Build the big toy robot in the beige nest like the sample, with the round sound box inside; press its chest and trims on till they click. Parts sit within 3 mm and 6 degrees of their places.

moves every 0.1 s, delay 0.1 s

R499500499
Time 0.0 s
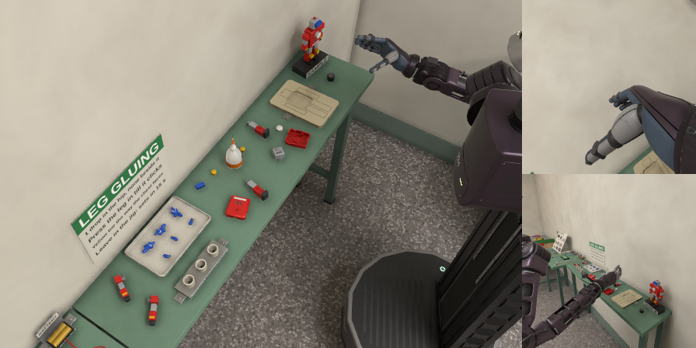C555 R569740519405495470472470591080t513490603i518589604m503590605r489590602l476588586e676761486

R499497499
R499491499e500491501
R499481499e500482501
R499474499e500476501
R499472499e500476501
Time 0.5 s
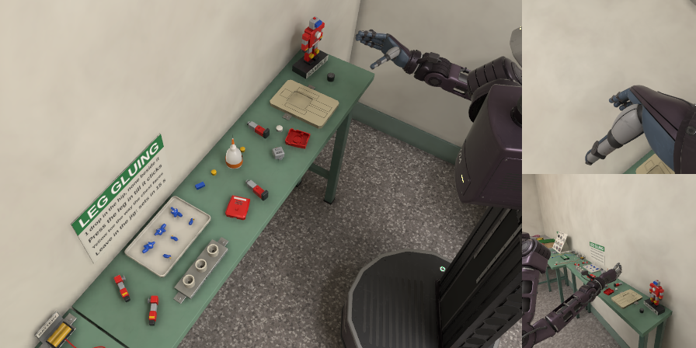C555 R569734519405495470472470591080t513490603i518589604m503590605r489590602l476588586e676756486

R499473499e500476501
R499477499e500476501
R499482499e500477500
R499488499e501481499
hold
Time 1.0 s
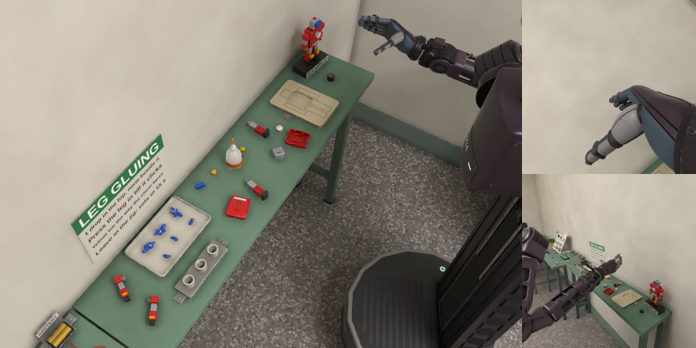C555 R569724519405495470472470591080t513490603i518589604m503590605r489590602l476588586e676745486

hold
hold
hold
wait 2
Ri499500500m500493500r500498500
Ri497500500m500474495r500479500l501492504
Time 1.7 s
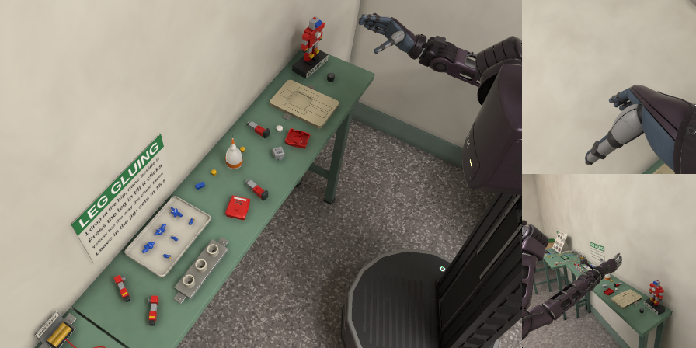C555 R569723519405495470472470591080t513490603i518589604m503588605r489589602l476588586e677745486

Ri496500500m501455478r501454487l503466504
Ri496500500m502457461r502450465l506448486
Rm501475464r502467455l505456464
Rr501490469l503479463
Rm501498492r501499486l500497477
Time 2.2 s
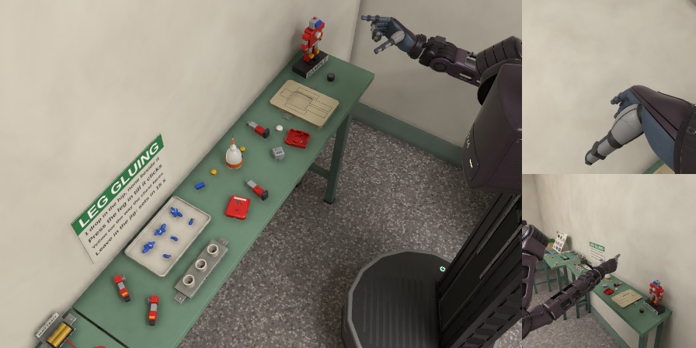C555 R569723519405495470472470591061t513489603i513589604m505537565r491534560l482532559e677745486

Rr500500496l500501492
R498501499m500500499r500500498
R496506501500501497500r500500499l500500499
R492520505499502490500l500500499
R488539511498505482500
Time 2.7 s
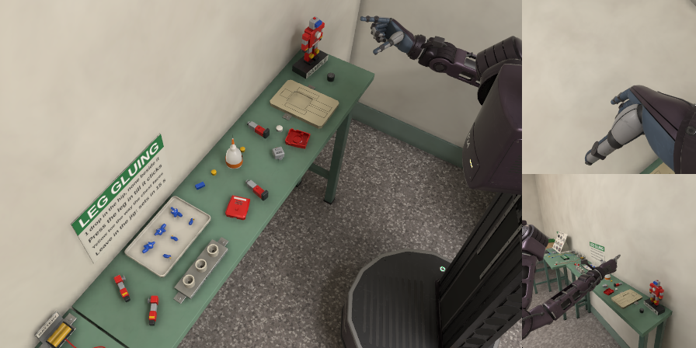C555 R568727520404500471472471592061t513489603i513589604m505537562r492534556l482533551e676745486

R486559517496507473500e489506506
R488573523495510466500e486507508
R495582526495513461500e484508510
R504583527496516459500e482509508
R513577525497517460500e482509508
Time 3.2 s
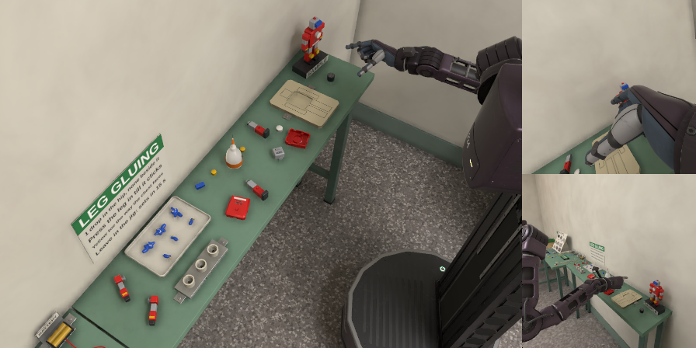C555 R564763531414549485479493598061t513489603i513589604m505537562r492534556l482533550e669749489

R519565522498516464500e483507508
R521551518499514470500e486506507
R518533513499511478500
R511517507500507487500
R505507502
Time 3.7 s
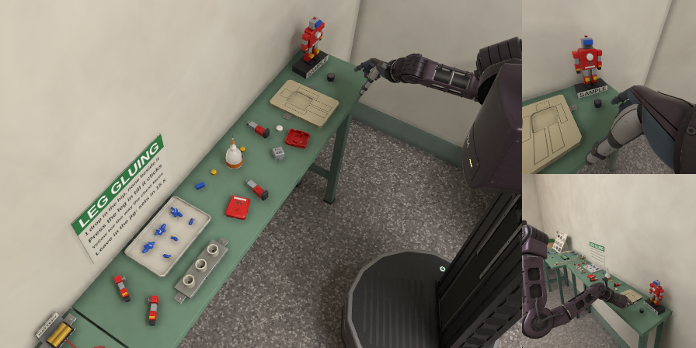C555 R574786540442581499499500600061t513489603i513589604m505537562r492534556l482533550e663752491

hold
hold
R499499499
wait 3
R498499498
hold
hold
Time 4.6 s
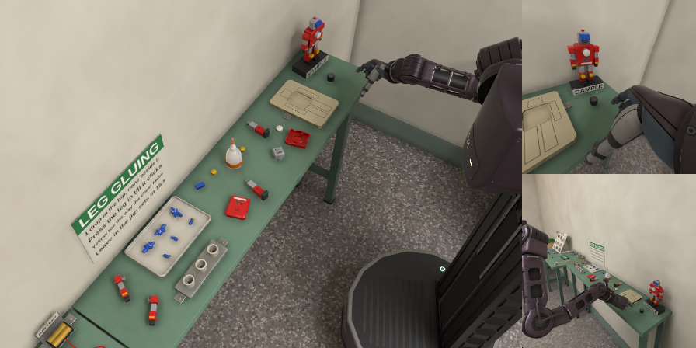C555 R574786540443582500499500600061t513489603i513589604m505537562r492534556l482533550e663752491

hold
B501501500
B504505497
B509511493
B515519489
B521527485
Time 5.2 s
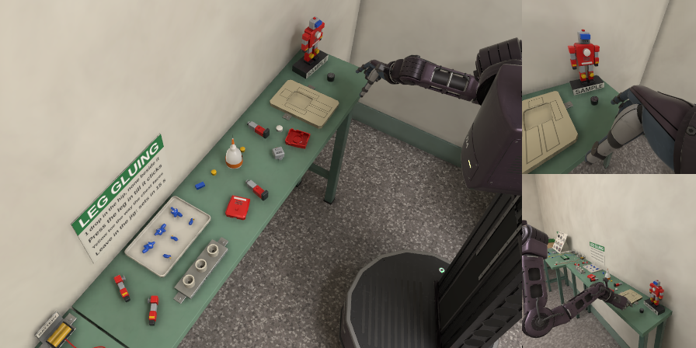C555 R573787538443582500500500600061t513489603i513589604m505537562r492534556l482533550e660753487

B527534481
B532539478
B537543475
B540547472
B543552470
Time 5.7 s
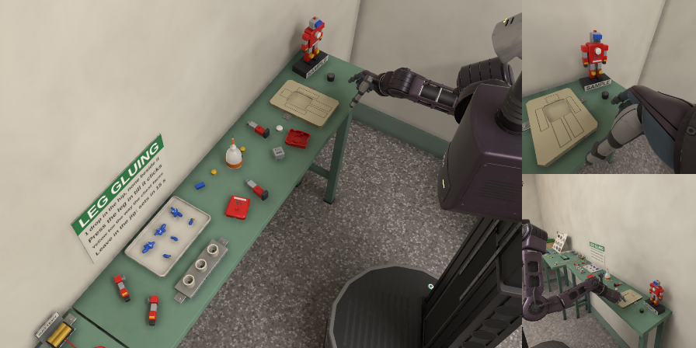C555 R564786526443582505508500600061t513489603i513589604m505537562r492534556l482533550e646753467

B545554469
B545554468
B547555467
B546555468
B544553469
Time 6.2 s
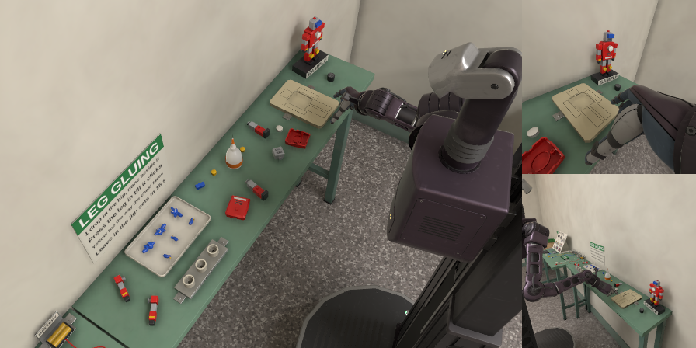C555 R549786510444582511520500598061t513489603i513589604m505537562r492534556l482533550e623752442

B542551470
B538546473
B534542476
B530537479
B526531482
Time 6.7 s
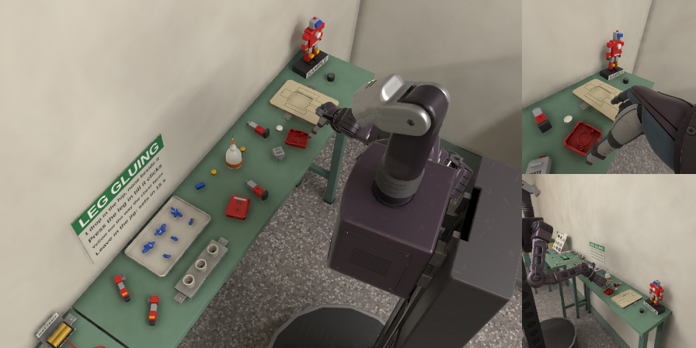C555 R534787497445582517529500596061t513489603i513589604m505537562r492534556l482533550e603752423

B520523486
B513517490
B507510495
hold
hold
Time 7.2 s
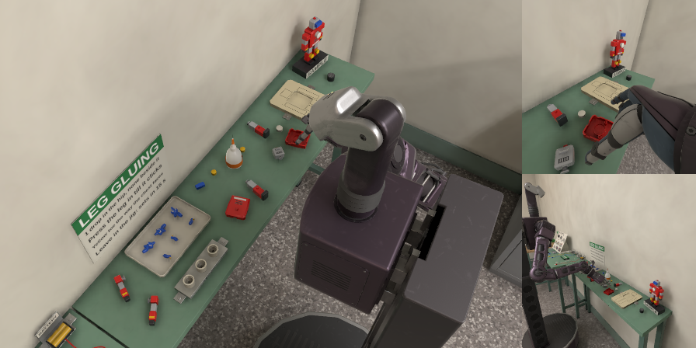C555 R528786493446582519533500594061t513489603i513589604m505537562r492534556l482533550e596752417

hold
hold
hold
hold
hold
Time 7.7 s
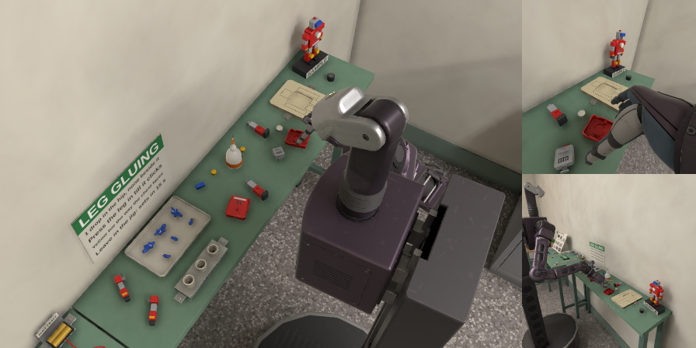C555 R529786493446582519533500594061t513489603i513589604m505537562r492534556l482533550e596752417

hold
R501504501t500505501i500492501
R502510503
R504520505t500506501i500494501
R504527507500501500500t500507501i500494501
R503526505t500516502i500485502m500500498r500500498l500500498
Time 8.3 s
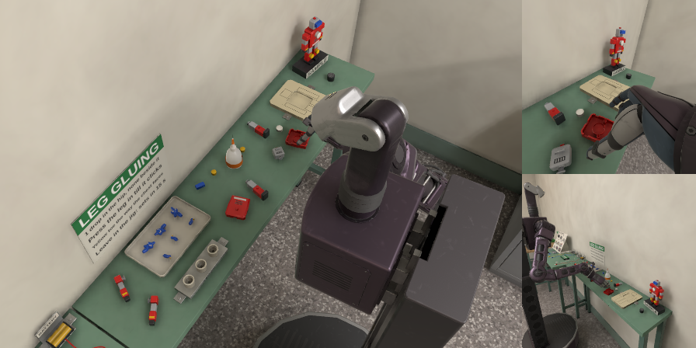C555 R530792494446582519533500594051t513495604i513581605m505537562r492534556l482533550e594754416

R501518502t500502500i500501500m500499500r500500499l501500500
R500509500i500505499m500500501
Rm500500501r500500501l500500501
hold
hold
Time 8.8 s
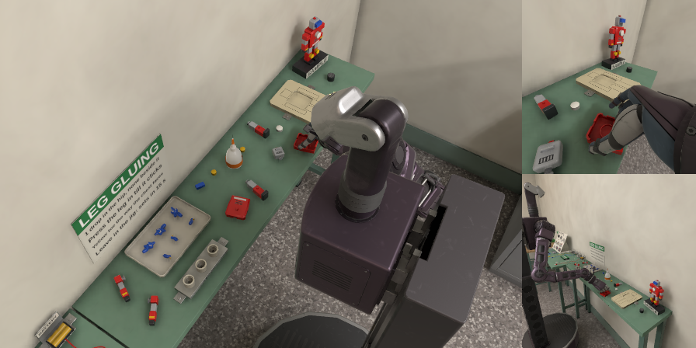C555 R531798496446582519534500594047t513499605i513580605m505537562r492534555l482533550e593755415

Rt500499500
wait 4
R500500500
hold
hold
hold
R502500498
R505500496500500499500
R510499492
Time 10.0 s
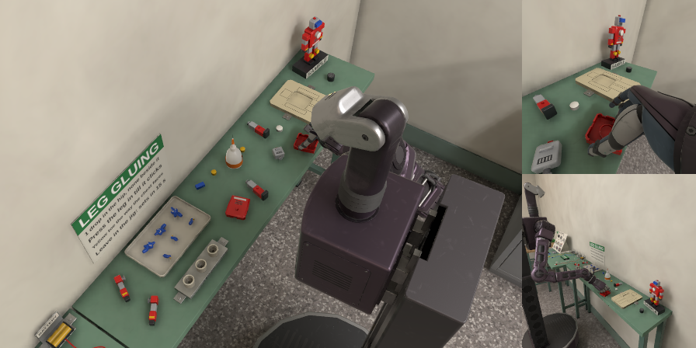C555 R531798495446582519534500594048t513498605i513580605m505537562r492534555l482533550e594755415

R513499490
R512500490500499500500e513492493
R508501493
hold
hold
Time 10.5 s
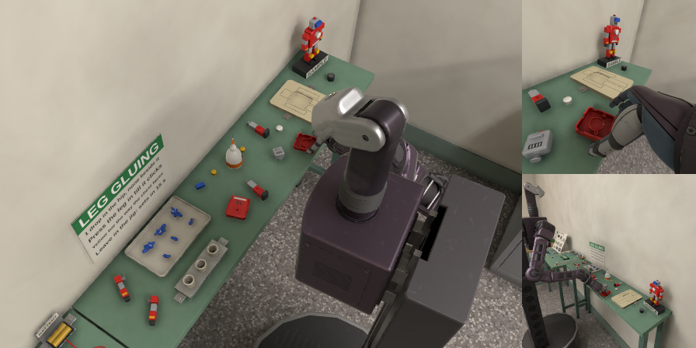C555 R537798492446582519533500594048t513498605i513580605m505537562r492534555l482533550e598752411

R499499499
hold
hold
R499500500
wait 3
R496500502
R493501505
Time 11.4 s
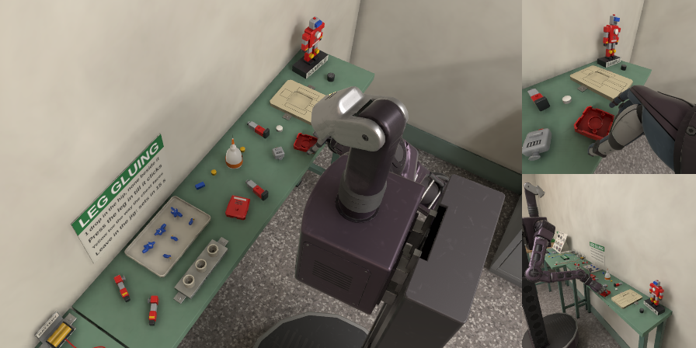C555 R537798492446582519533500594048t513498605i513580605m505537562r492534555l482533550e598752412

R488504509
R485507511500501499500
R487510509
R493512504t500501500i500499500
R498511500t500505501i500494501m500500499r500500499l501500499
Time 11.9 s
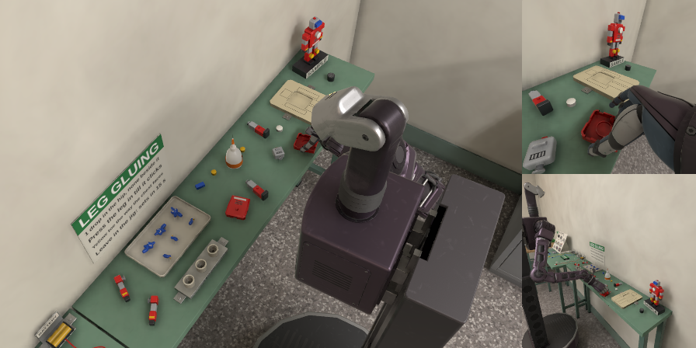C555 R532802496447583519534500594048t513498605i513580605m505537562r492534555l482533550e592756415

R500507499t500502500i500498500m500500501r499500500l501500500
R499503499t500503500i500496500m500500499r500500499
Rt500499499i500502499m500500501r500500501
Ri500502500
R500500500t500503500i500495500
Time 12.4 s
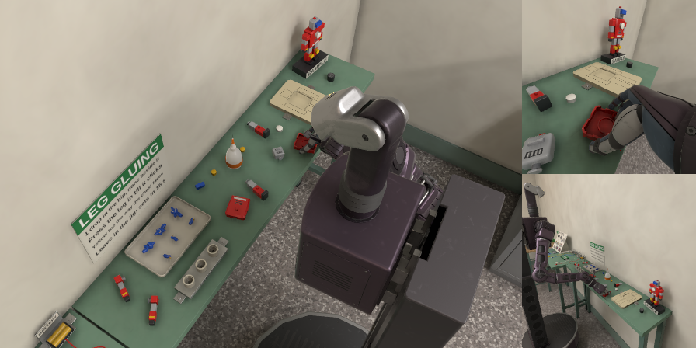C555 R531804496447583519534500594044t513500604i513578605m505537563r492534556l482533550e591757415

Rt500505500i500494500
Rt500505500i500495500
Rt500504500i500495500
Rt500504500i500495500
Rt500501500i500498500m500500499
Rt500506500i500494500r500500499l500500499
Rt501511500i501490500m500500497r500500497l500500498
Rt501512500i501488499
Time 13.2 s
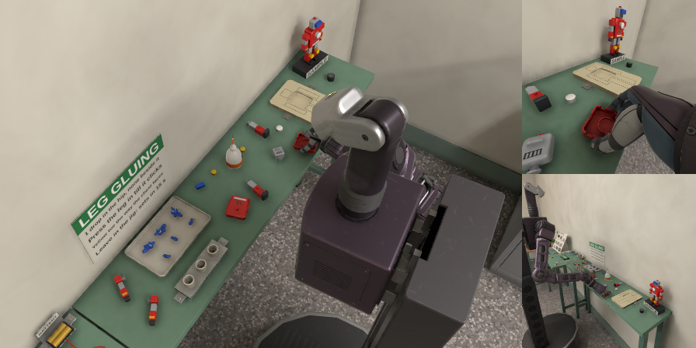C555 R532804496447583519534500594035t513506604i513570605m505537562r492534555l482533549e591757415

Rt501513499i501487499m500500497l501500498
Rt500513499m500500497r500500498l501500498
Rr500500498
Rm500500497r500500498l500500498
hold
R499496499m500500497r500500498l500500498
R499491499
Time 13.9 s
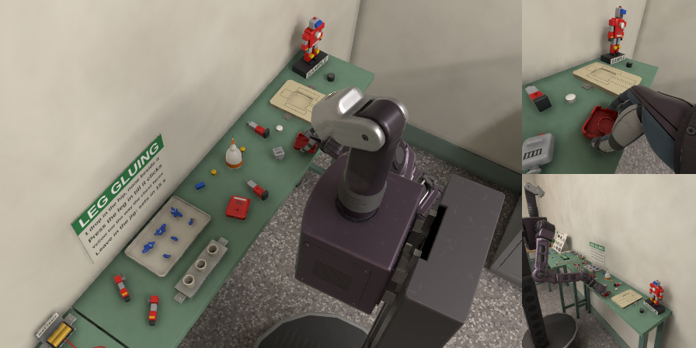C555 R532804496447583519534500594034t513506604i513570605m505537556r492534551l482533545e591756415

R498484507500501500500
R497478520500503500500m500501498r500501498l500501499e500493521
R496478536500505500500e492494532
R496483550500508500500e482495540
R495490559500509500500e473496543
